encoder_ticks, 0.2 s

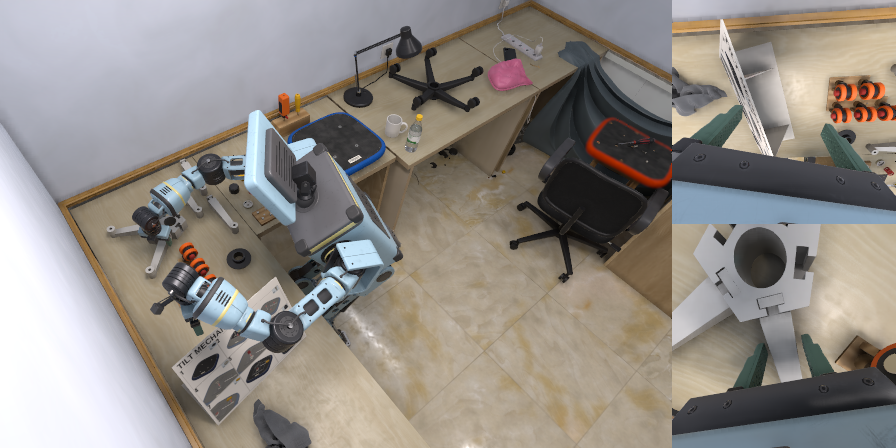R joints 116 26 -93 56 -96 91 149, 648 -276 788, -8 -15 -99, -88 48 0, 48. L joints 138 34 -76 76 98 -115 45, 571 240 1081, 0 0 -100, 0 -100 0, 110. Torso joints 334. Base. Camera 483 898 2333, -28 -53 -80, -92 38 7
3373,2345,985,2684,958,3081,3745,48,3621,2436,1179,2909,3167,740,2561,110,334,0,0,2048

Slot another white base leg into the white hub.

3402,2382,997,2744,972,3114,3740,48,3621,2436,1179,2909,3167,740,2561,110,334,0,0,2048
